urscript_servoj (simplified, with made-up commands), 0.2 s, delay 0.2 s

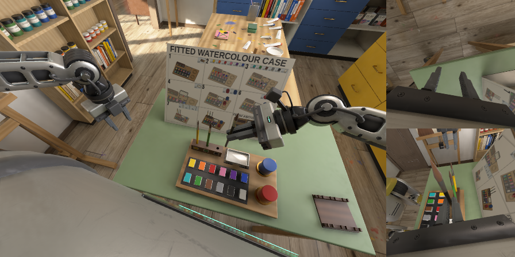R joints 73 45 -94 109 -59 43 115, 351 -6 153, -21 78 -58, 96 27 1, 7. L joints 67 90 -85 127 -102 76 -71, 300 360 112, 0 0 -100, 94 -34 0, 44. Torso joints 469. Base. Head 20 56. Camera 107 24 510, 53 19 -83, 34 -94 0
right: servoj([1.2676, 0.7882, -1.6339, 1.9076, -1.0277, 0.7539, 2.0079])
right: rq_move(238)
left: servoj([1.1651, 1.5639, -1.4831, 2.2208, -1.7721, 1.3182, -1.2387])
left: rq_move(153)
set_torso([0.469])
set_base([0.000, 0.000, 0.0000])
set_head([0.3496, 0.9768])

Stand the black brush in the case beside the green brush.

right: servoj([1.2423, 0.7121, -1.6545, 1.8664, -1.0572, 0.7038, 2.0319])
set_head([0.3474, 0.9760])
